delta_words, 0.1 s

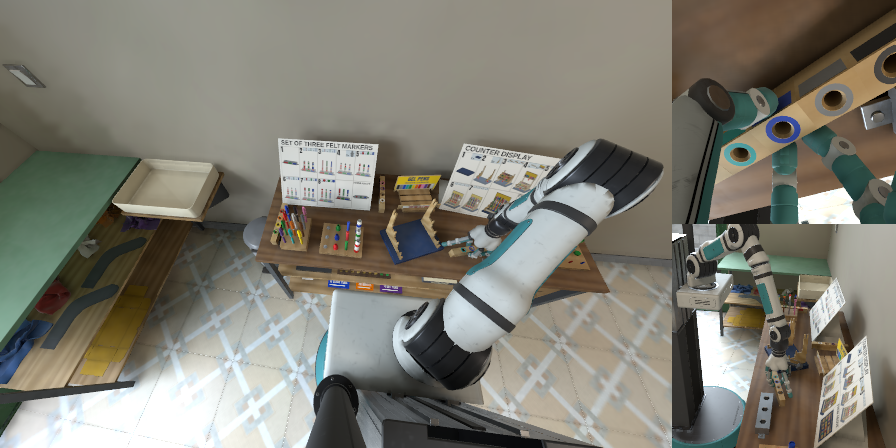R 563 867 398, 1 100 0, 16 0 -99, 25, tips 0 -20 148, 112 -36 129, 12 16 148, -12 17 148, -109 -35 133. Base. Camera 903, 0 86 51, 100 0 0

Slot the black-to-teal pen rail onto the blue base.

R down 1 close 17t500513492i496501504m493490492r507490493l500500499
